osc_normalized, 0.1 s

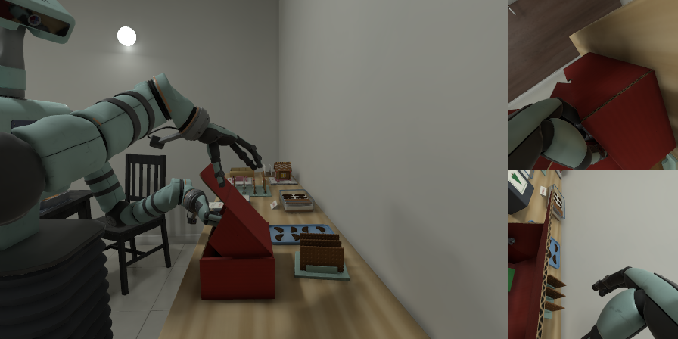R 547 -93 247, 44 -11 -89, 66 72 23, 81, tips 13 -10 103, 18 87 105, 3 89 105. L 523 70 90, 96 -9 -26, 9 100 0, 0, tips 11 -32 104, 18 -42 105, 3 -43 104. Base. Camera 567 -705 347, 2 99 -15, 100 -2 -1

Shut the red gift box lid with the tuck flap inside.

[0.002, 0.086, 0.022, 0.029, 0.068, -0.082, -1.00, 0.000, 0.000, 0.000, 0.000, 0.000, 0.000, 0.000, 0.000, 0.000, 0.000, 0.002, 0.000, 0.000, 0.000, 0.000, 1.00, 0.000, 0.000, 0.000, 0.000, 0.000, 0.000, 0.000, 0.000, 0.000, 0.000, 0.000, 0.000]
